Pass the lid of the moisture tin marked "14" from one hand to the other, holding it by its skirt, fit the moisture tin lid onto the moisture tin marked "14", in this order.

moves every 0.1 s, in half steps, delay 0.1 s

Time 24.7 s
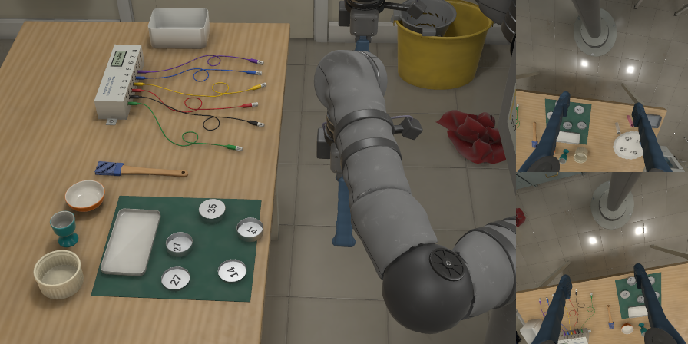C544 R537735556500600500490500401124e562692633 L524734471500600500490500401124e539679389

hold
R497502499499502498500 L493506504500494500500
R494504499499504496500 L484516508498486501500
R490506499498506494500 L471532517498476504500
R487506499497508492500 L458544523496466505497
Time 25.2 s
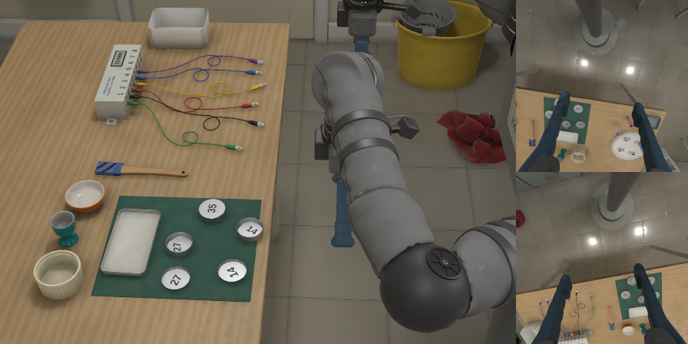C544 R537735556501600500488500401124e562692633 L522736472500600500495500400124e538679390

R484508498496510491500 L450552526496460505500
R482510498495512489500 L447556528496456505493
R479512497496514486500 L445556529497454507500
R478512496494514484500 L445558529496454508493
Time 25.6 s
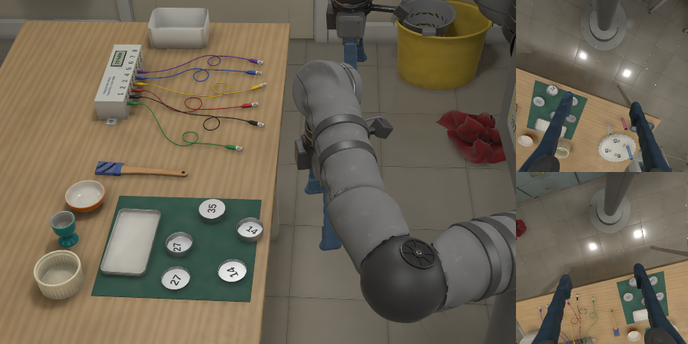C544 R534736556507600497482498402124e561694632 L514745476498600497518497402114e534683396

R478512496494516484500 L443556531496454508500
R476512497494516484500 L443558531496454508493
R476512497494516484500 L445556529496454508500
R476512497494516484500 L445556529496454508493
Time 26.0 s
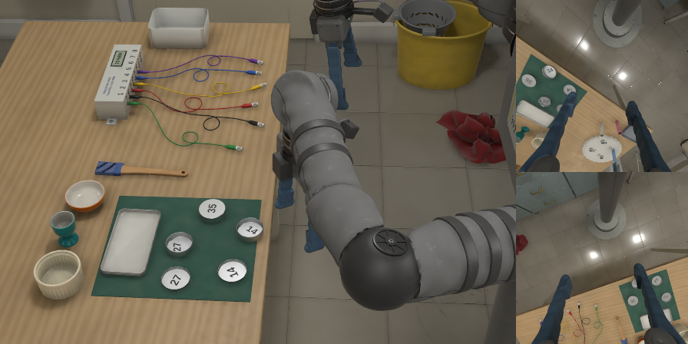C544 R530738555516598493473498404124e559696631 L504754481496600493544496411100e528688404

R475512495494516484500 L445558529496454508500
R475512495494516484500 L445558529497454507493
R475512495494516484500 L445558529497454507500
R476510497494514484500 L445556529497454507493e482546555
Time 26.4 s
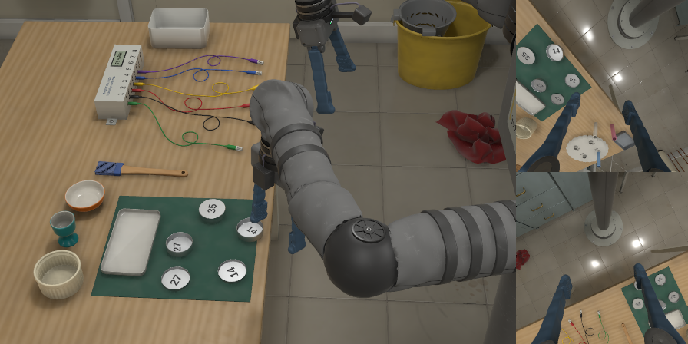C544 R526740555525596488464497407124e556698629 L495764486495599489567495426086e524694413

R478512496494516484500 L445556529496454508500
R476512497494516487500 L446556531496454508500
R476512497494516487500 L445558529496454508500
R476510497494514487500 L445558529496454508500
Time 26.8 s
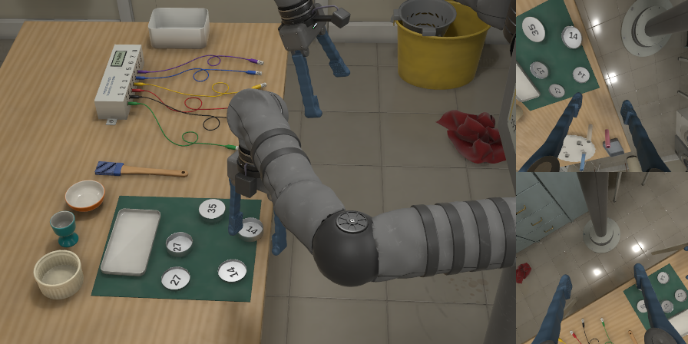C544 R522742554532593482455498411124e554701627 L486774492495599485585496448079e521701423

R478510496496514486500 L445558529496454508500
R481510496496512486500 L445558529496456508500
R483508497497512488500 L453570527497462507500
R486508497496510491500 L461586521497470507500
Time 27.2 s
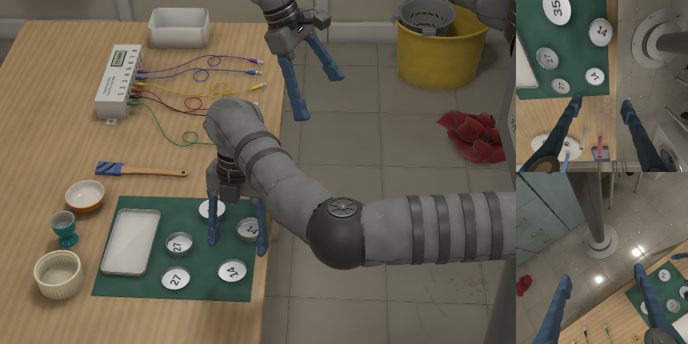C544 R518744553538589476448500415124e552703626 L476784497497598480596498473079e520708436

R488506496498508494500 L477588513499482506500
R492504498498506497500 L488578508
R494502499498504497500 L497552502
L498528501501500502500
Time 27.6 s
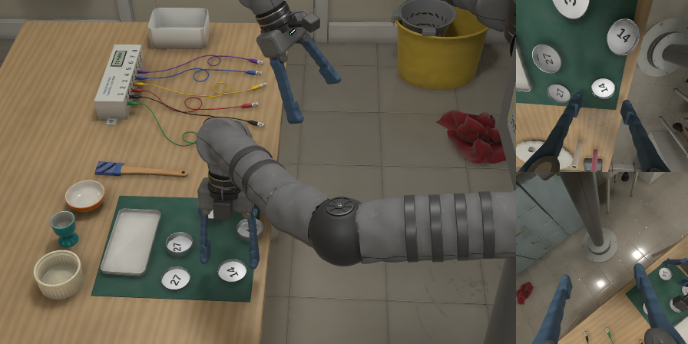C544 R516745553541587473444501417124e551704625 L473798499497598479599499483079e521717445

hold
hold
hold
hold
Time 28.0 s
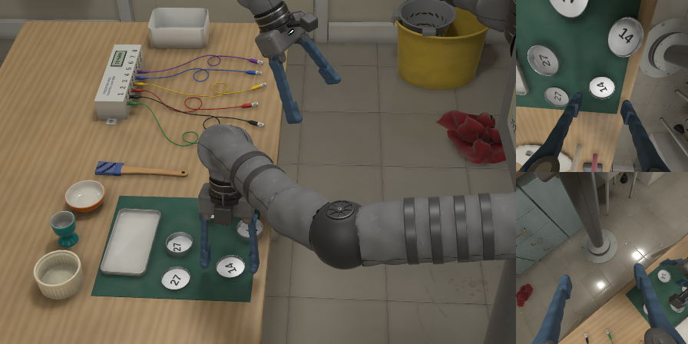C544 R516745553541587472444500417124e551704625 L472800499497598479599500483079e521719445

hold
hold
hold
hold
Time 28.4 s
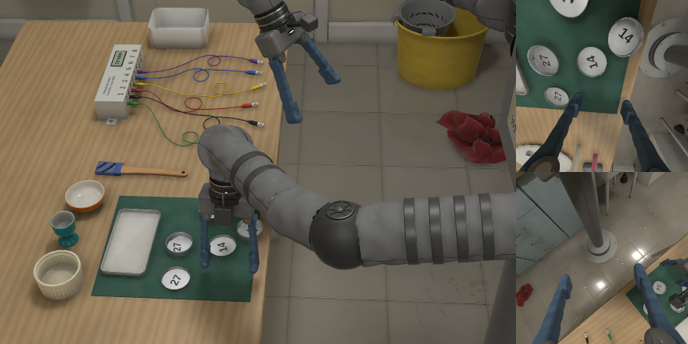C544 R516745553541587472444500417124e551704625 L472800499497598479599500483079e521719445

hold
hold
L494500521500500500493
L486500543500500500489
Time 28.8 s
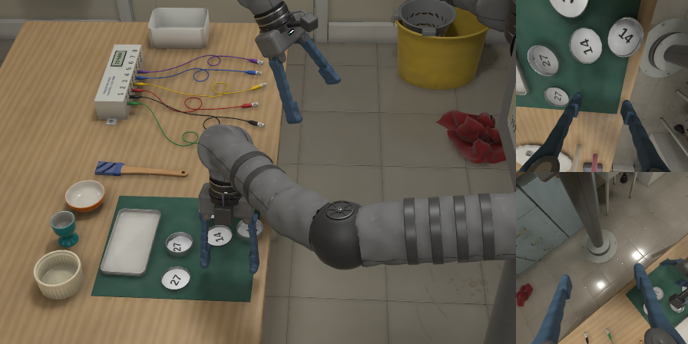C544 R516745553541587472444500417124e551704625 L472800499497598479599500483079e521719445

L478500568
L475500577
L477500570
L483500557
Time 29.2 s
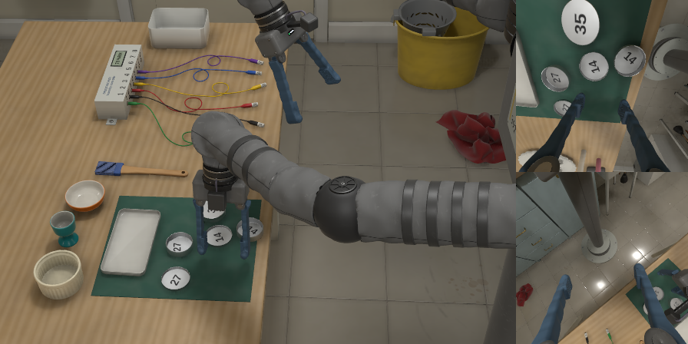C544 R516745553541587473444501417124e551704625 L469800510497598479599499484068e523720458

L489500534
hold
hold
hold
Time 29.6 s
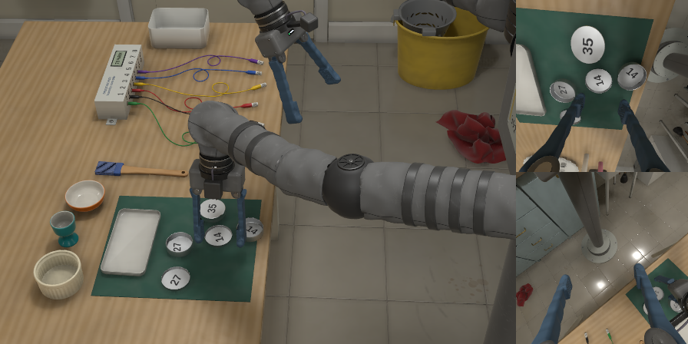C544 R516745553541587473444500417124e551704625 L467800515497598479599499484068e527720470

L500500500
hold
hold
L498500504500506500500
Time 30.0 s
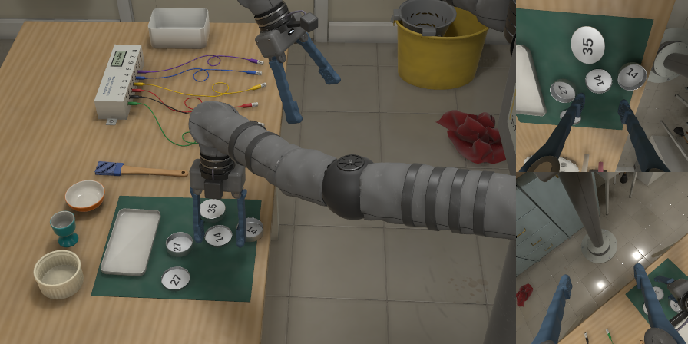C544 R516745553541587472444500417124e551704625 L467800515497598479599500483068e527720470

L496500508500514500500
L494500513500522500500
L494500516500528500500
L492500520500532500500
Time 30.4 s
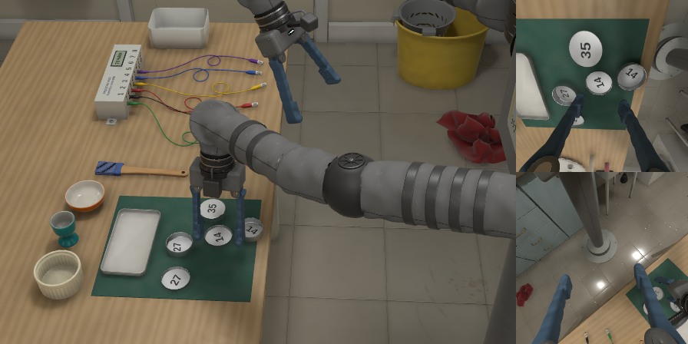C544 R516745553541587472444500417124e551704625 L467800517495598480597500475068e527720471

L490500521500538500500
L491500523500538500500
L492502520500538500500
L492510517500530500500
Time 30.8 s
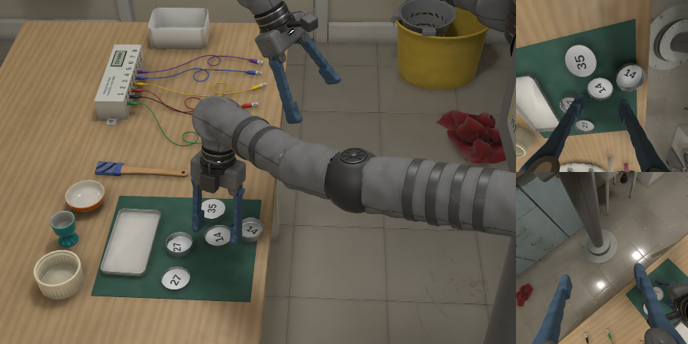C544 R516745553541587472444500417124e551704625 L465800520491598481589500455068e528720473

L494520513500524500500
L496530508
L498534504
L498528501501502502500
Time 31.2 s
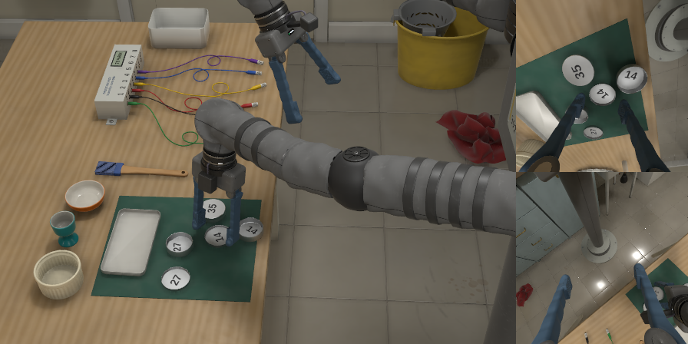C544 R516745553541587472444500417124e551704625 L464803522489598482583499444068e529721476

L500518500
hold
hold
hold
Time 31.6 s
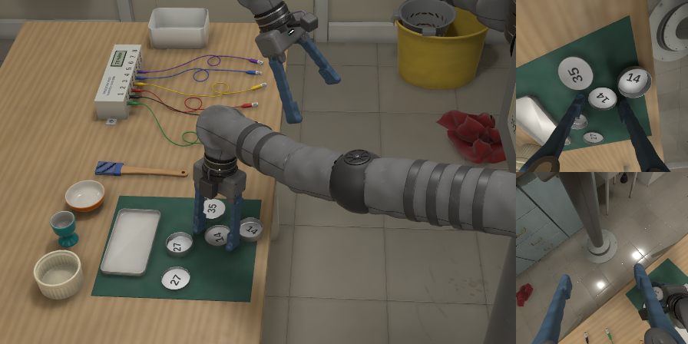C544 R516745553541587472444500417124e551704625 L464807522488598483582500443068e530724477

L500500500500500500478
hold
hold
hold
hold
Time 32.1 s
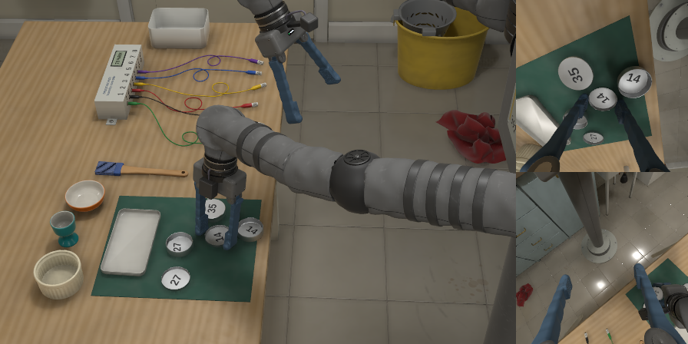C544 R516745553541587472444500417124e551704625 L464807522488598483582500443055e530724476

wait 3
R491504497498506497500 L500474500e488492479
R483508492494512492500 L500452500506502501500
R471514486491518487500 L501442497516504506500
R464518483489524481497 L502450496530506509500
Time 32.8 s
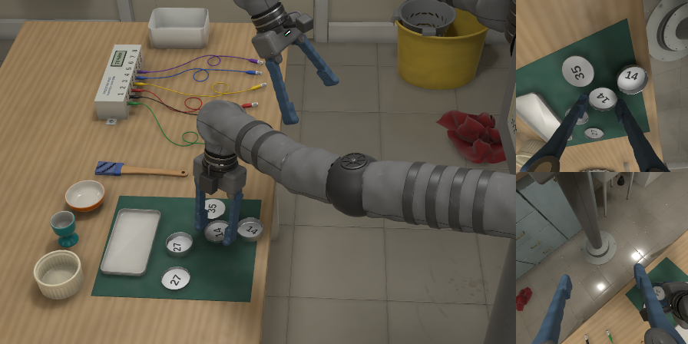C544 R514746552542585469440500420124e551705624 L464802523487598485582502443055e528722474

R458520480487528477500 L506460494539508512500
R455522480484530477490 L506462494547510512500
R455522480484530477500 L506464494548512514500
R454524478486530478492 L506466494548512514500
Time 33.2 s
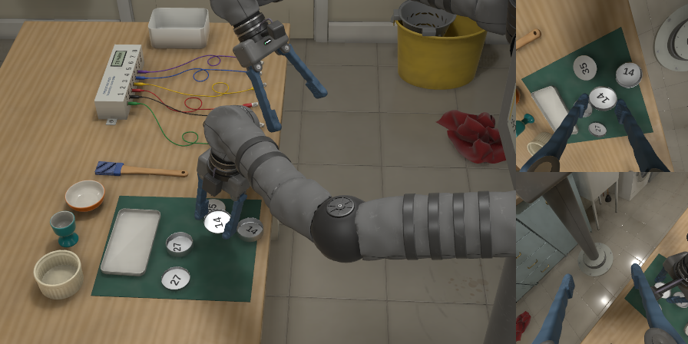C544 R507749549547576456429503430114e548710621 L465795522479598507578521441055e522721450

R452524479486532478500 L506466494548512514500
R452522479486532478493 L507466496547510512500
R453522481484532477500 L507466496545510513500
R452522479484532477492 L507466496546510515500
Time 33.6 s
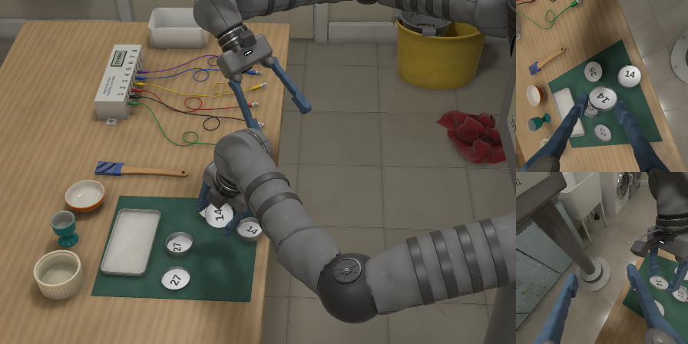C544 R499753546547566441418508444099e545717617 L466789521473590534572542445055e523728428

R452522479484532477500 L507464493546512515500
R452524479484532477493 L506464491546512515500
R452522479484530477500 L506464491546512515500
R451524480486530478493 L506464494546510515500
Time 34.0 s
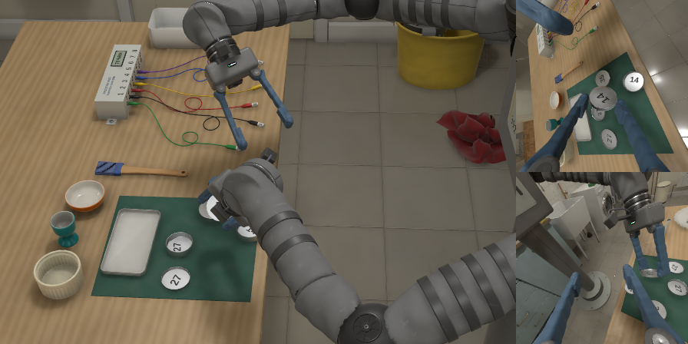C544 R491757542543553427410516459084e543723613 L467782520469575558564562454055e530737412

R451522480487532477500 L507464493546510515500
R451524480486532476500 L507462493546510515500
R451522480484532477500 L506462491547512517500e556564465
R449522478484532477500 L507462493547512517500
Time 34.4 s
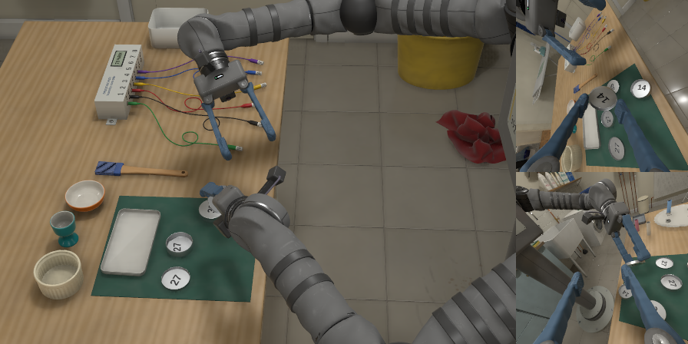C544 R483761539536541416407526473077e542729608 L468776518467555577556577469055e538746402

R449522478484532477500 L506464491547512517500
R452520475486532478500 L506464491546510515500
R463518455489526483500 L506466491543510514500
R477512436492518488500 L506466491541508514500
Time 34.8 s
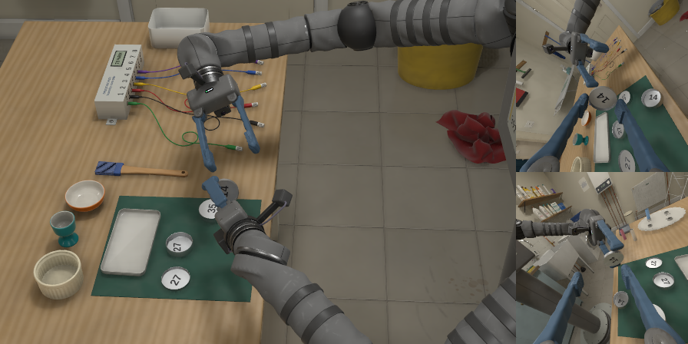C544 R474764535524529407408537488077e541736603 L469770517469529590547588488055e547757399

R490506432496510493500e504536478 L506472494534506511500
R499504445 L504480495527506508500
R502500467 L503488498
hold
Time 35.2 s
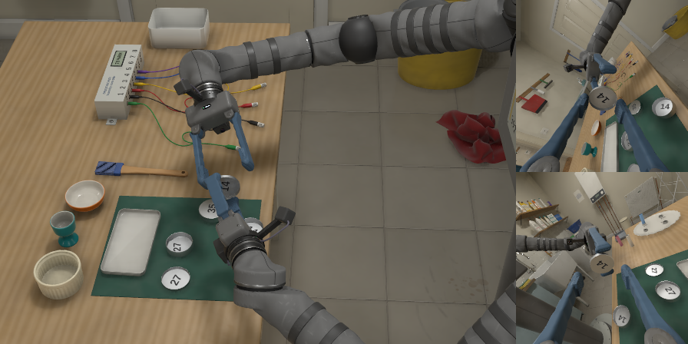C544 R472765524520526405409541492077e541741599 L470765515472510595541591503055e554766402

L500498500503500501500
hold
hold
hold
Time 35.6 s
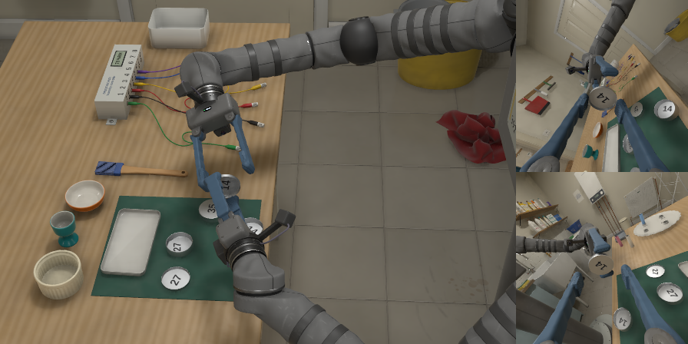C544 R473765523520526405409541492077e542742599 L470765515472507596540591505055e555768403

hold
R501502487
R502502474497502499500
R503500464
R505500468497502499491
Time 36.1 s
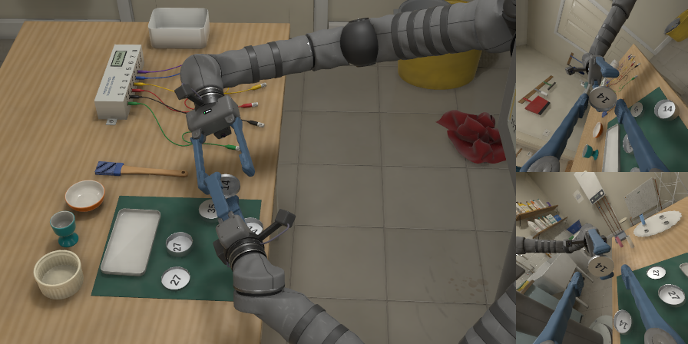C544 R473765521519525405409541492077e542743598 L470765515472507596540591505055e555768403

R503500476
R503502486
R500500493
hold
